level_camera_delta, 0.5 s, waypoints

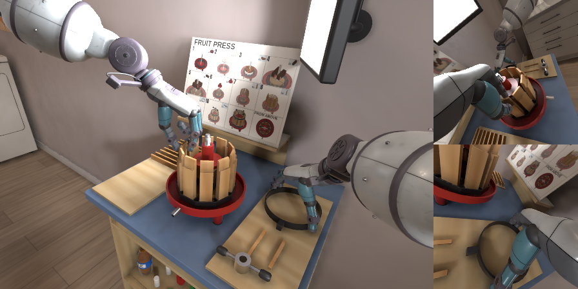R 235 467 530, -1 100 1, -34 -1 94, 119, tips 22 -29 144, 30 143 146, 5 142 148. L -76 308 576, 8 100 -2, -99 8 11, 6, tips 21 -39 153, 23 -77 155, 9 -54 93. Base. Camera 489, 2 47 88, 100 -5 0

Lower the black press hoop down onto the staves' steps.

R500501500499500500500t497507502i500484505m500492502 L452467519501488505499t500500500i500500500m500500500 B500500500
